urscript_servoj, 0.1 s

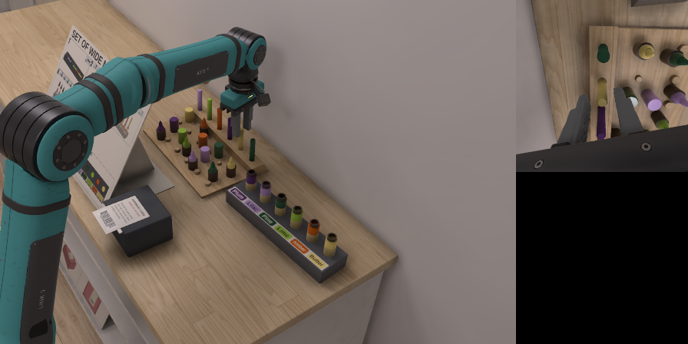R joints -18 15 87 0 77 -84, 772 235 99, 0 0 -100, -98 -21 0, 31. Base. Camera 61 -710 971, 48 59 -65, 80 -60 5
servoj([-0.3198, 0.2664, 1.5226, -0.0044, 1.3480, -1.4648])
rq_move(184)
set_base([0.000, 0.000, 0.0000])

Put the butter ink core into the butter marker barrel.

servoj([-0.3209, 0.2675, 1.5222, -0.0050, 1.3487, -1.4636])
rq_move(233)
